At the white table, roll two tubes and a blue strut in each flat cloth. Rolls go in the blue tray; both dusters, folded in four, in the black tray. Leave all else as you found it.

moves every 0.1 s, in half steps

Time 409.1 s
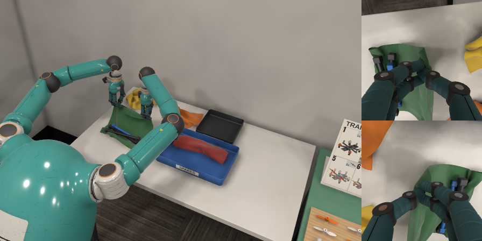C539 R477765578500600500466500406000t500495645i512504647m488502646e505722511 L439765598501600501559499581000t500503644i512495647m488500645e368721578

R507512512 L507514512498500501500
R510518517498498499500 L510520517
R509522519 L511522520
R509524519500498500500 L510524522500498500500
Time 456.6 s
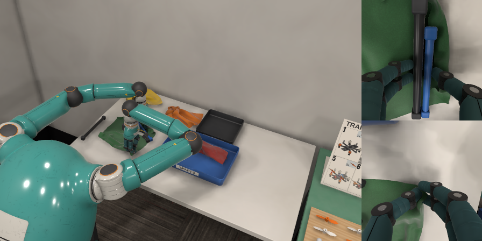C539 R462779534500600500455500411000t500493646i512503647m488504648e522727491 L468787579500600500588500548025t500523646i512480647m488480647e393733568

hold
hold
hold
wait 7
L500496500
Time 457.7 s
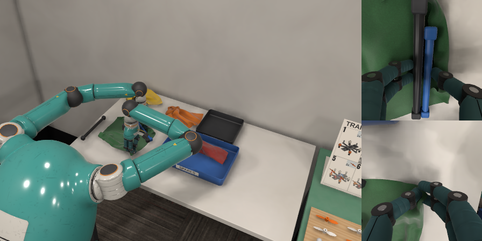C539 R462779534500600500455500411000t500493646i512503647m488504648e522727491 L468787579500600500588500548024t500522646i512480647m488480647e393733568

L499490502
L501486502
L501482502
L501486502500498500500
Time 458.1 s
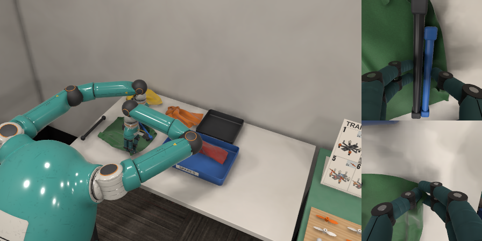C539 R462779534500600500455500411000t500493646i512503647m488504648e522727491 L468784579500600500588500548024t500522646i512480647m488480647e394731567

hold
L500498500
L500500500
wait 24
L499492504500498500500
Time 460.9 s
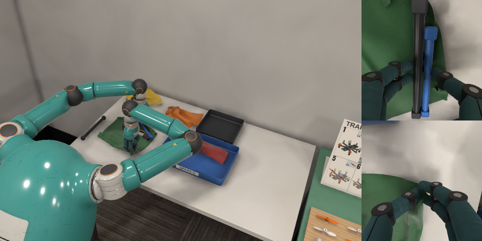C539 R462779534500600500455500411000t500493646i512503647m488504648e522727491 L468784579500600500587500548024t500522646i512480647m488480647e394731567

L497482510500494500500
L498476514500492500500
L498478516500490500500
L497484518500488500500
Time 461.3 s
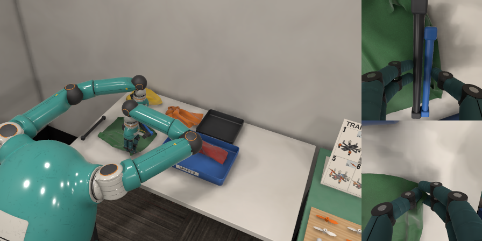C539 R462779534500600500455500411000t500493646i512503647m488504648e522727491 L467780582500600500585500553024t500522646i512480647m488480647e394728567

L493492523500486500500
L492496527500482500500
L493498531500480500500
L492500535500478500500
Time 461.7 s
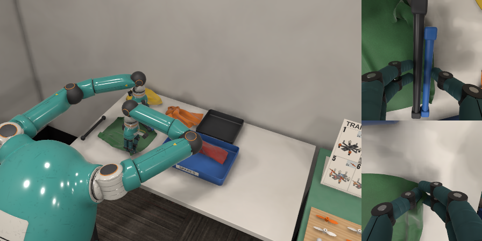C539 R462779534500600500455500411000t500493646i512503647m488504648e522727491 L466779588500600500577500563024t500522646i512480647m488480647e394728567

L490500537500478500500
L487500538500478500500
L487500538500476500500
L489500538500476500500
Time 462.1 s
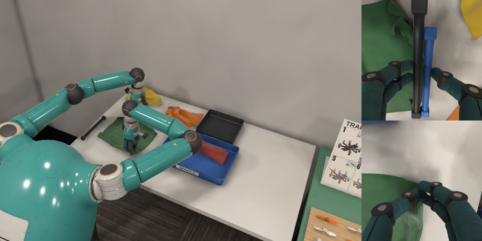C539 R462779534500600500455500411000t500493646i512503647m488504648e522727491 L464779596500600500565500576024t500522646i512480647m488480647e395728566

L489500538500478500500
L489504538500480500500
L490510537500482500500
L493514533500482500500
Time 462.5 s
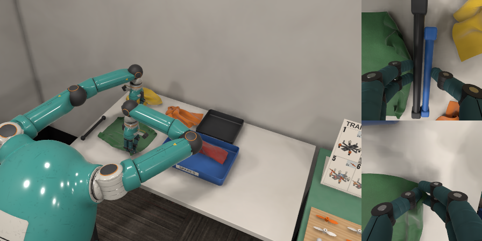C539 R462779534500600500455500411000t500493646i512503647m488504648e522727491 L462779603500600499554500584024t500522646i512480647m488480647e399728563

L494516527502484501500e542506462
L496518515502488501500e531508471
L498518508500492500500e515508485
L499520504500496500500e499510502
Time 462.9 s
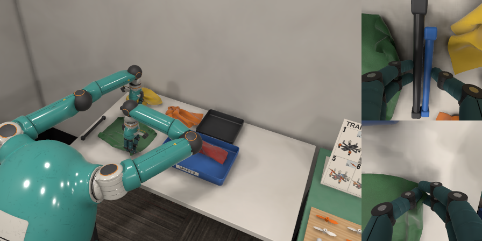C539 R462779534500600500455500411000t500493646i512503647m488504648e522727491 L460783608500600500544500590024t500522646i512480647m488480647e406730557

L502520501e488508513
L500512500e487506511
Le493504504
L500500500
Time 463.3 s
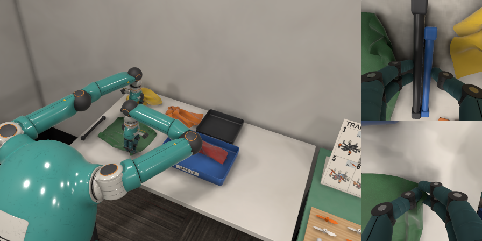C539 R462779534500600500455500411000t500493646i512503647m488504648e522727491 L460786608500600500544500590024t500522646i512480647m488480647e404731559

hold
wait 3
L500500500
L500502500
L500504500
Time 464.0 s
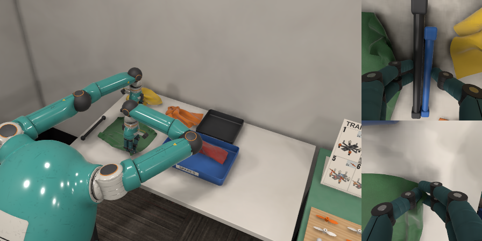C539 R462779534500600500455500411000t500493646i512503647m488504648e522727491 L460786608500600500544500590024t500522646i512480647m488480647e404731559

L500504500
L500504500
hold
L500502500
hold
L500504500
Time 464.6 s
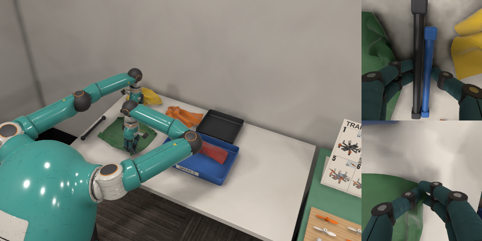C539 R462779534500600500455500411000t500493646i512503647m488504648e522727491 L460787608500600500544500590024t500522646i512480647m488480647e404732559

hold
L499502502
hold
L500502500
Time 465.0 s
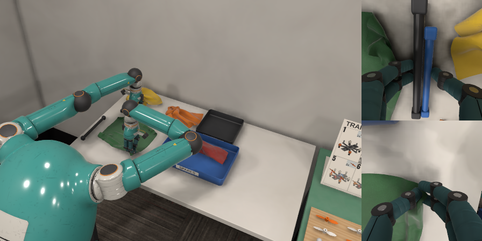C539 R462779534500600500455500411000t500493646i512503647m488504648e522727491 L460787608500600500544500590024t500522646i512480647m488480647e404732559

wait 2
Lt500493497i500505498m500505498
Lt500498499i500500499m500500499
Lt500504500i500495500m500495500
Lt500505500i500494500m500494500
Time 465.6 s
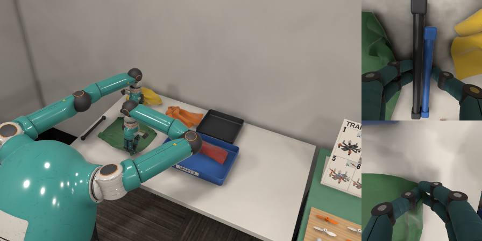C539 R462779534500600500455500411000t500493646i512503647m488504648e522727491 L460787608500600500544500590027t500522645i512479646m488479647e404732559

Lt500506500i500494500m500494500
Lt500505500i500495500m500495500
Li500496500m500496500
hold
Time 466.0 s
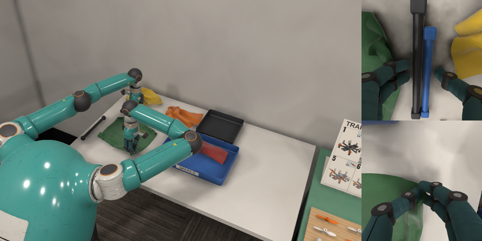C539 R462779534500600500455500411000t500493646i512503647m488504648e522727491 L460787608500600500544500590038t500528645i512473646m488473646e404732559

Li500499500m500499500
Lt500496499i500504499m500504499
Lt500492498i500507499m500507499
hold
Lt500494499m500505499
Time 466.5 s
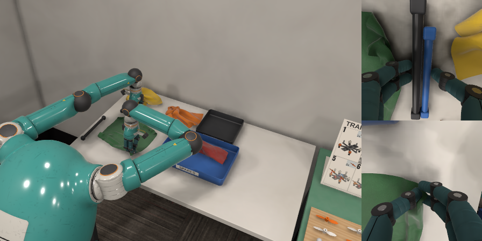C539 R462779534500600500455500411000t500493646i512503647m488504648e522727491 L460788608500600500544500590026t500522644i512478645m488478646e404732559

L500500500t500505502i500496501m500496501
Lt500506502
Lt500507502i500495501m500495501
Lm500498500
Li500499500
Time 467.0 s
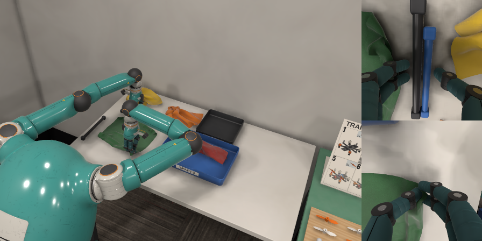C539 R462779534500600500455500411000t500493646i512503647m488504648e522727491 L460787608500600500544500590036t500527646i512473646m488474646e404732559

R500498500 L500500500
R501490502502500499500 L500492500
R501478504 L500482500
R501470504505500497500 L501474498t500499499
